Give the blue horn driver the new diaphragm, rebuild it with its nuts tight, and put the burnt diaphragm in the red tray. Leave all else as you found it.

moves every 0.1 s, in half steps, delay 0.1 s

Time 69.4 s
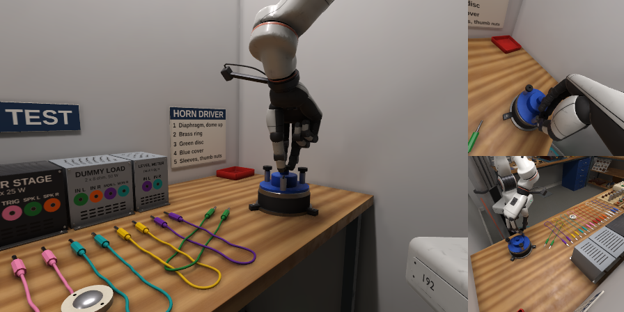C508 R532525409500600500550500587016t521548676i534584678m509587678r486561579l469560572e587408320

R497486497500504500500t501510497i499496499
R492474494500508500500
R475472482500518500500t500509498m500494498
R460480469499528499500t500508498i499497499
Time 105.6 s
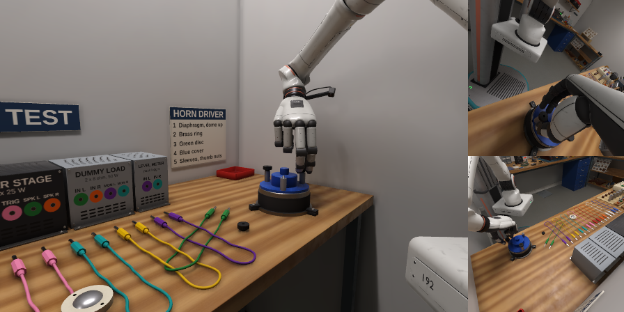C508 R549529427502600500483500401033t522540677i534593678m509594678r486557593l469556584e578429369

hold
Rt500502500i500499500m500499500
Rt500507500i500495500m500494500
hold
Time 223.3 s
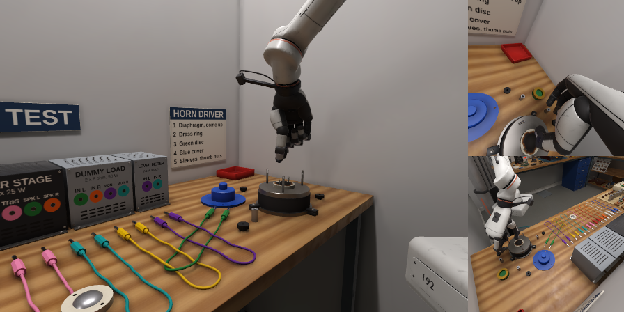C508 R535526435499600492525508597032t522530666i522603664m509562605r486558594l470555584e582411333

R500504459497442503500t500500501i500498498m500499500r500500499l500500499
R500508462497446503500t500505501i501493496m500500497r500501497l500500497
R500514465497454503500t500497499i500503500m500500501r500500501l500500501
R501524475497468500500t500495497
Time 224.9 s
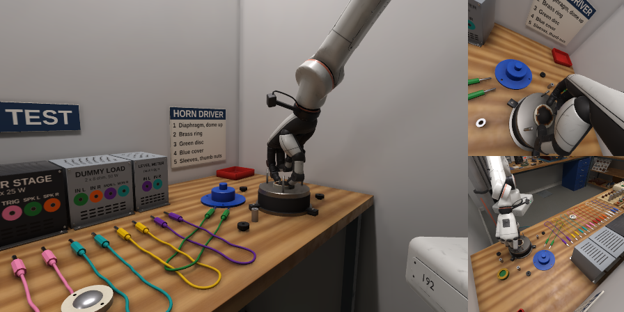C508 R535542424504599490468510594033t522529660i523603661m509562606r486557594l470555585e586409330

R500512497
hold
Ri499503502
hold
Ri500500497
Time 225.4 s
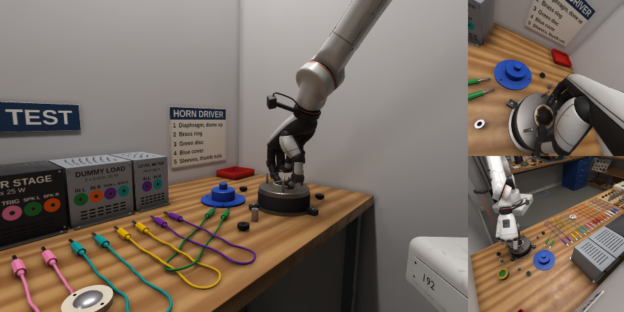C508 R535543424503600491468509594032t522528660i523602660m509562606r486557594l470555585e586410331

Ri501494496
Rt500502499i500500501
Rt501505499i500499502m500500498r499500498l500500498
Rt501506499m500499495r500500496l501500496
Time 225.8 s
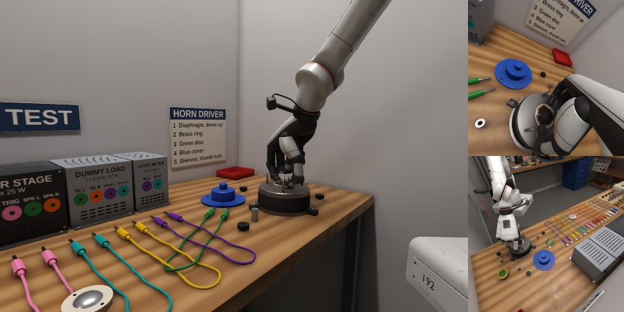C508 R535543424503599490468510594032t522528660i523600658m509562605r486557594l470555584e586410331

Rt501506498i500499500r500500496
Rm500500495r500500496l501501496
Rm500500495r500500496l500501497
hold
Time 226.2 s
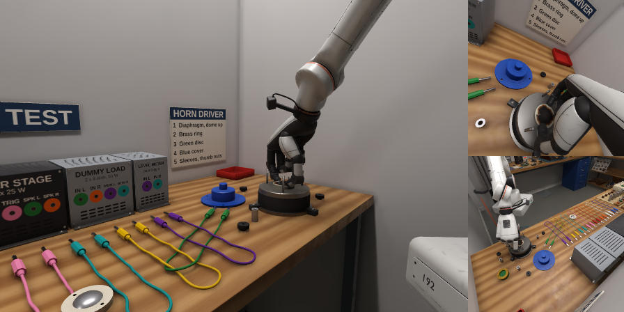C508 R535543424503599490468510594030t522530658i523601658m509561599r486557588l470556579e586410331

Ri500498500m500501497r500501497l500501497
R500498497
R500494497m500501498r499502498
R501492499t501505498i501496498m500501498r499502498
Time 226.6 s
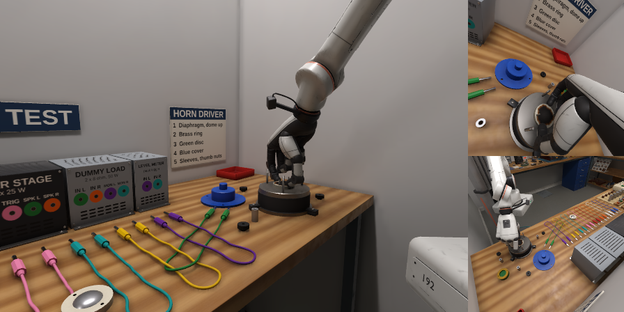C508 R535543424504599490468510594030t522530658i523601658m509562595r486557585l470557576e586410331

R500490500i501495498m500501497r499502498l500501498
R500490500m500501497r500501497
R500492500
R501492499m500501497r500501497l500501498
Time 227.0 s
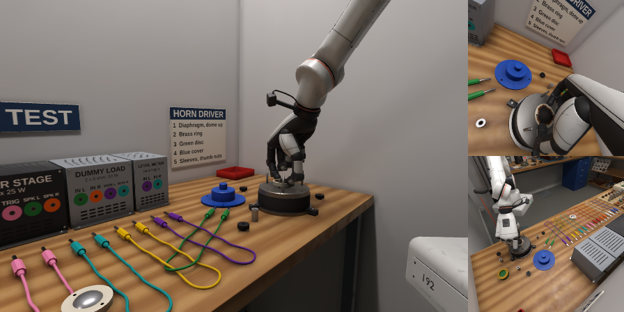C508 R535542424504599490468510594031t523530658i523601658m509563592r486559582l469558574e586409330

R500490497
R499488499
R500488500
R500486500
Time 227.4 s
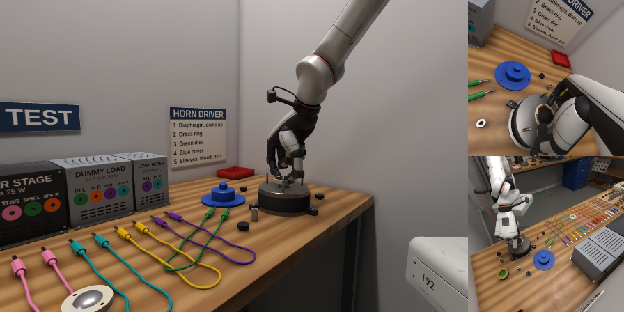C508 R535540424504599490468510594031t523530658i523601658m509564589r486560580l469559573e587409329

R501484499
R500486497
R499488499
R500492500
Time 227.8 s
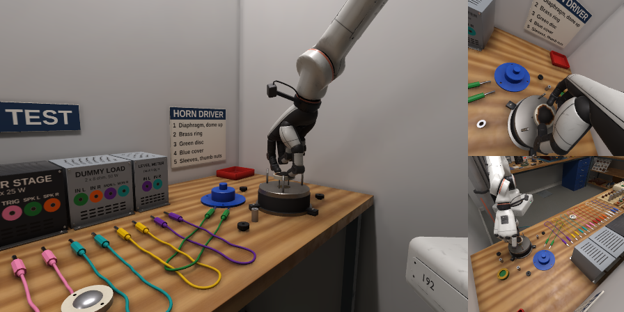C508 R535537424504599490468510594031t523530658i523601658m509564589r486560580l469559573e588409327

hold
hold
hold
R499486499
R500472500
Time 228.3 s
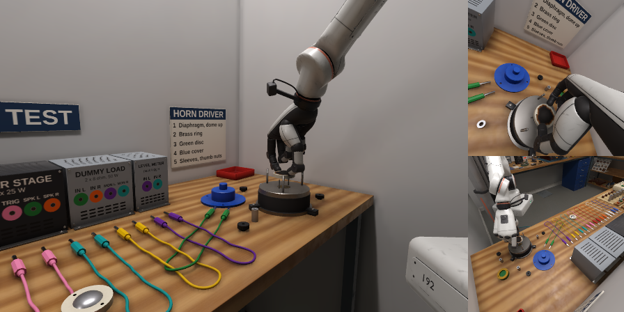C508 R535536424504599490468511594031t523530658i523601658m509564589r486560580l469559573e588409327

R497462506
R494462514499502501500
R485468534500504503500
R477480555501504501500
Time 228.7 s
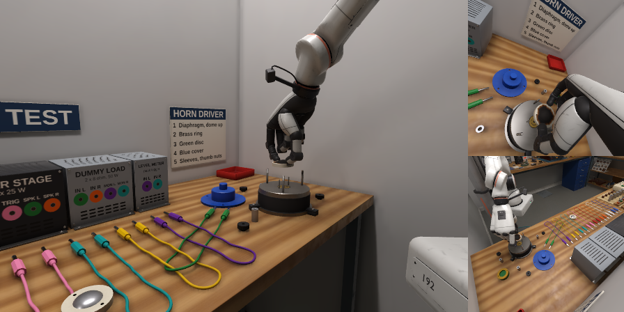C508 R534528426503599490469510595031t523530658i523601658m509564589r486560580l469559573e589408324

R470490573503506503500
R464494587504508504500
R464496592505510506500
R463498595507512507500
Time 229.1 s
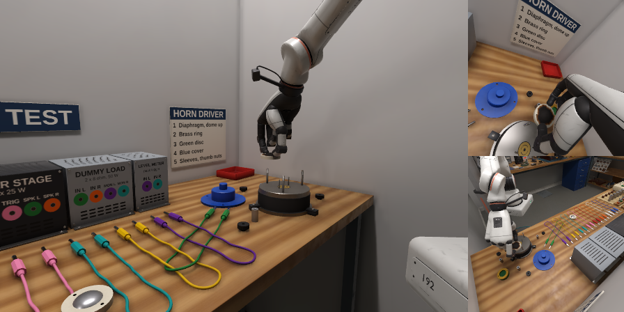C508 R528526440501600491473509596031t523530658i523601658m509564589r486560580l469559573e584411335

R465500594510514507500
R463500595510514507500
R465500594510514507500
R468502594511514509500
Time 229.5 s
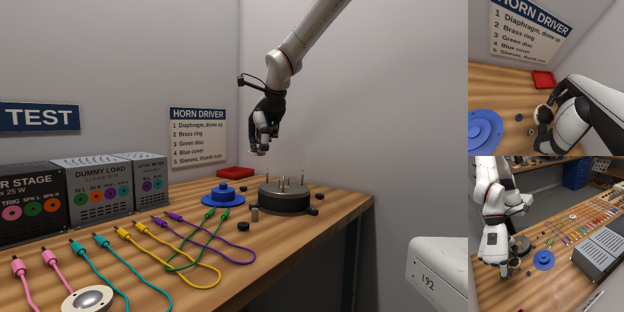C508 R519526465495600495483504598031t523530658i523601658m509564589r486560580l469559573e576418350

R468504594511512509500
R468506597511512506500
R469510595511514506500
R468512594513514507500
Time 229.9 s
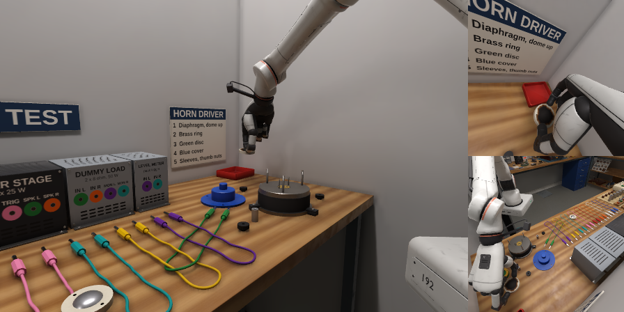C508 R512528486490599501492498600031t523530658i523601658m509564589r486560580l469559573e570428364

R469518595511512506500
R471522594511512506500
R475530584510510505500
R480532569510508505500
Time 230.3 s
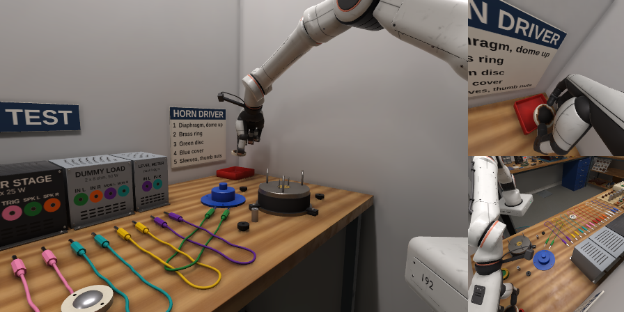C508 R505532504487599506500494600031t523530658i523601658m509564589r486560580l469559573e563444378

R486538555
R491538537506504503500
R495532521506504503500
R498524507
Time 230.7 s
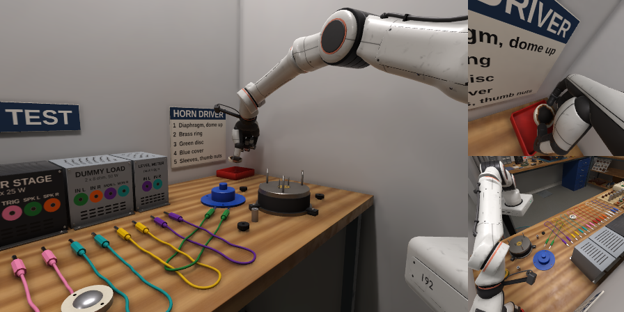C508 R501541517485598510505491599031t523530658i523601658m509564589r486560580l469559573e559460386

R500512500
R501502499
R501496499503500500500
hold
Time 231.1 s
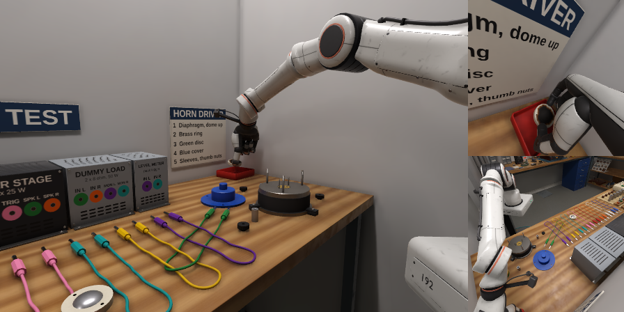C508 R501544518484598512506489599031t523530658i523601658m509564589r486560580l469559573e559462387

hold
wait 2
R504514496
R509530495
R507538496
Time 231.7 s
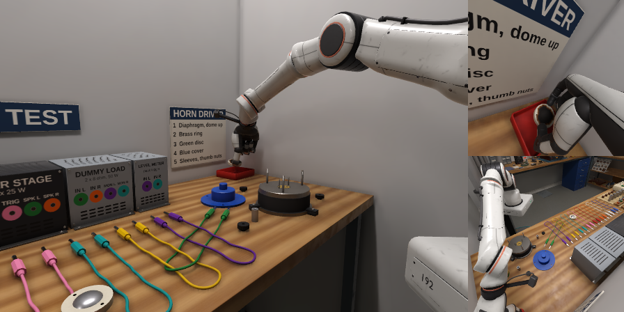C508 R501545518485598513506488599031t523530658i523601658m509564589r486560580l469559573e559462387

R503536497
R501528499
R501520499
R503510497t499505499i501495498r500501499
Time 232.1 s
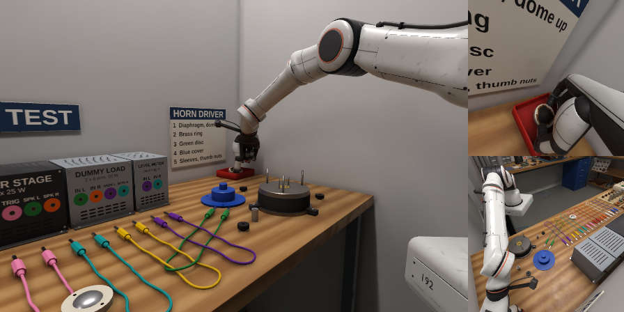C508 R502553518485598512506488599031t523530658i523601658m509564589r486560580l469559573e559464388

hold
hold
hold
hold
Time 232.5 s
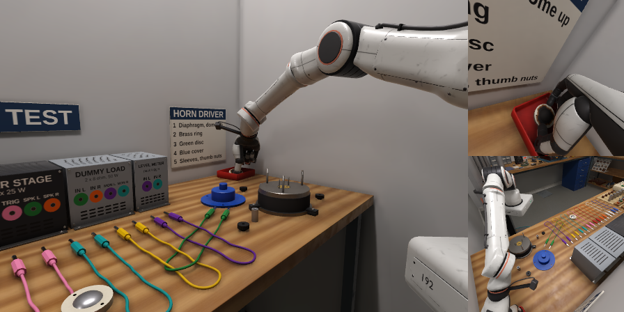C508 R502554518485598512506488599031t522530658i524600657m509564589r486561579l469559572e559465388

Rt500503500i500498500
Rt501500500i500499500
Rt500499502i500501500
R500496497t497499503i500502500
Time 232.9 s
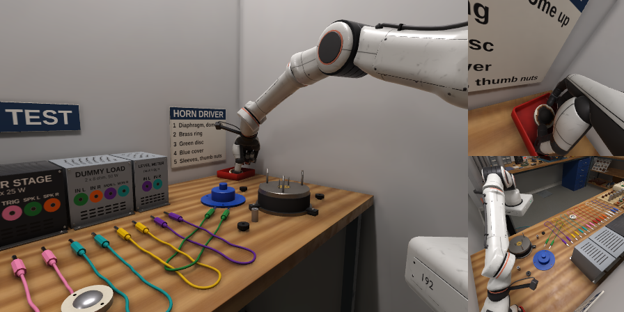C508 R502554518485598512506488599032t522529658i523600657m509564589r486561579l469559572e559465388

R500476497t500498505i500503502
R499452499t499499503
R490418490500502500500t499499501i499503504m500499504r500499502l500499502
R478402474499506499500t501501498i499501503m500499508r500495505l500500504
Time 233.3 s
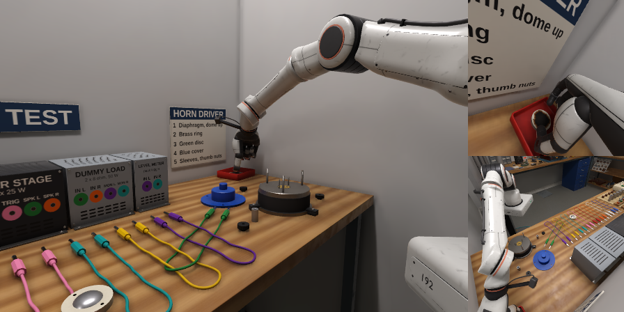C508 R502549518484598513506488599035t521527663i523603659m509564589r486561579l469559572e559463387

R457398455497508497500m500499508r500497508l501499506
R441410435496508496500t501501498m500500508r500499505l502496506
R430430420496510496500m500499507r500500504l501497506
R426442410496510498500m500499506r500500503l501498504
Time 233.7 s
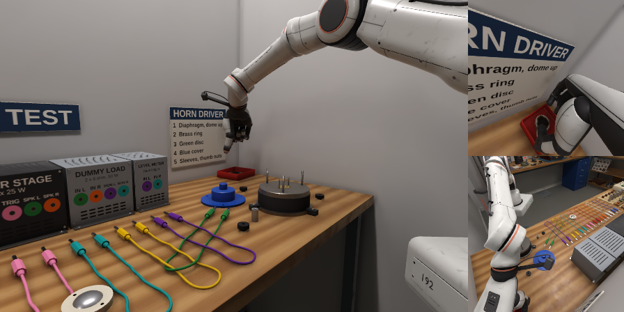C508 R492527507486598512512490599034t522529661i522605662m509563600r486557587l470556580e556453380

R428454406496510498500m500499504r500500503
R428460403494510497500r500500503l501500502
R429468399494512497500r500500503l500500502
R432474393494512497500r500500503
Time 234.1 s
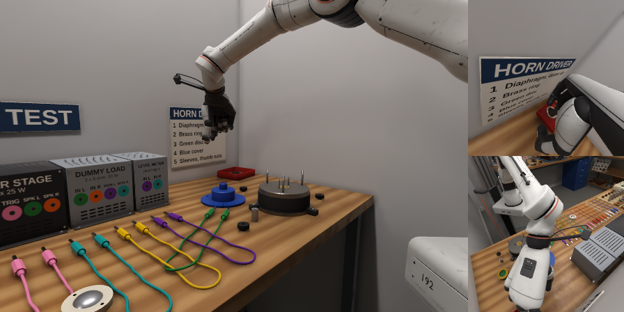C508 R476518487488599511520492598033t522529660i522605662m509562605r486557591l470555583e549445369

R437476389494512497500
R439480387494514497500
R445484387493514496500
R447488383492514497500
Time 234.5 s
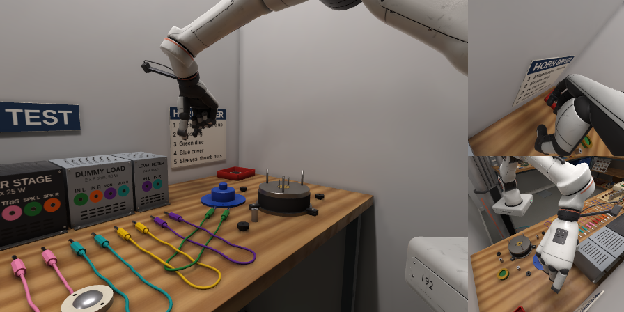C508 R464514467490599510529494596033t522529660i522605662m509562605r486557593l470555585e543441359

R451488381493514498500
R458492383494514497500
R461494380494514497500
R464496377492514497500
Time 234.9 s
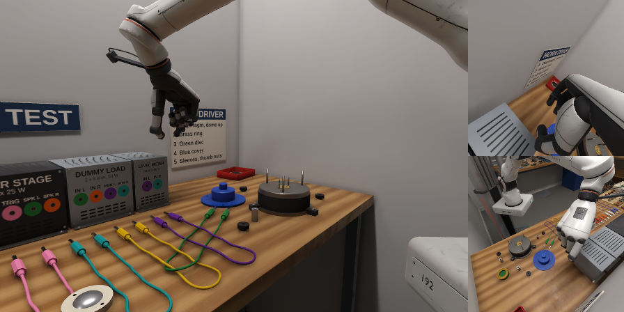C508 R453512442492599507539497592033t522529660i522605662m509562605r486557593l470555585e537440350

R469496375492514497500
R475498375493514498500
R481500372493514498500
R486502375493514498500
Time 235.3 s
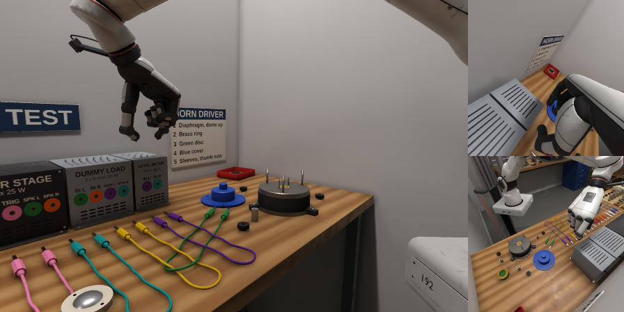C508 R445511412493600503550501587033t522529660i522605662m509562605r486557593l470555585e533439340

R491504374493514498500
R495506370493514498500
R502510371493514498500
R508514371492512500500
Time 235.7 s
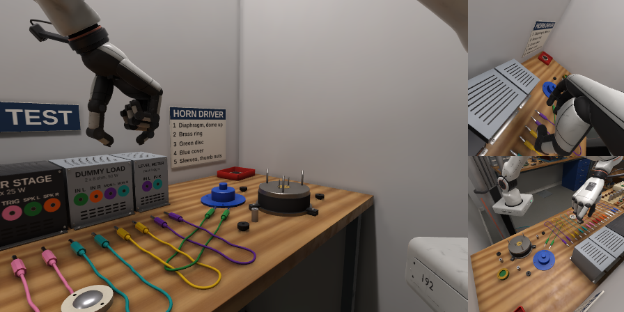C508 R443512385493600501559503581033t522529660i522605662m509562605r486557593l470555585e532437330

R513516374492512500500
R519520375493512498500
R525528378493512498500
R529536382494512500500
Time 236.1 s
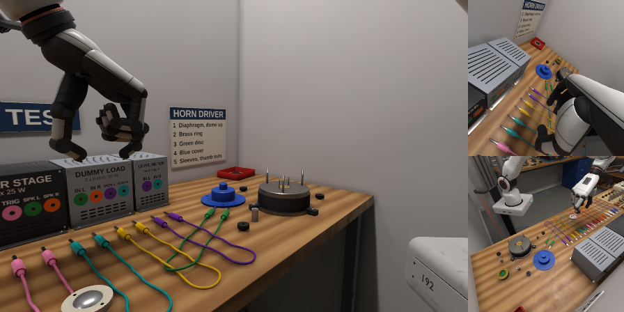C508 R446516357493600497566507575033t522529660i522605662m509562605r486557593l470555585e533433321

R534546388494510500500
R537556396494508500500
R535572412493508498500
R530582430494508500500
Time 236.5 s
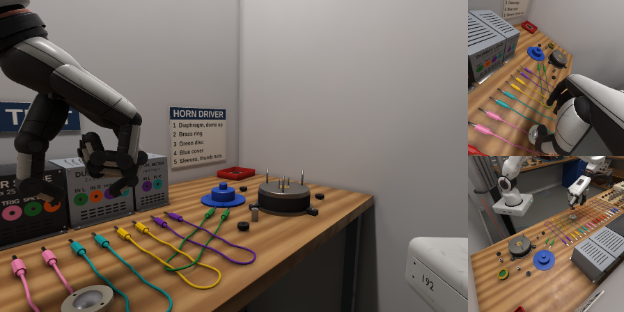C508 R453528334492600495571509570033t522529660i522605662m509562605r486557593l470555585e536430313

R522584457496506498500
R515572478496504498500
R507556493
R503536497
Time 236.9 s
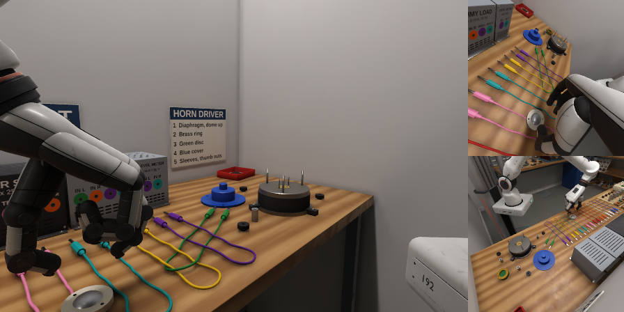C508 R457545325493600494574510566033t522529660i522605662m509562605r486557593l470555585e533433309

R503518500499502501500
hold
hold
hold
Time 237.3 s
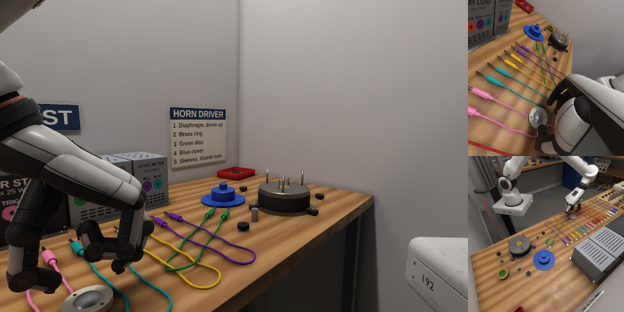C508 R457548325492599493575510566033t522529660i522605662m509562605r486557593l470555585e532434309

hold
hold
R503498503
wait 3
R500514503
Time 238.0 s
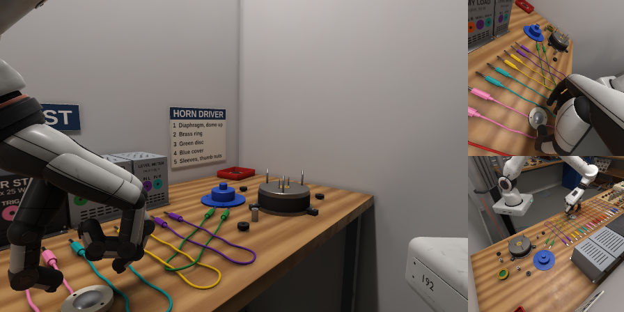C508 R457548325492599493575510566033t522529660i522605662m509562605r486557593l470555585e532434309

R498528504
R500536503
R501534501
R501526501
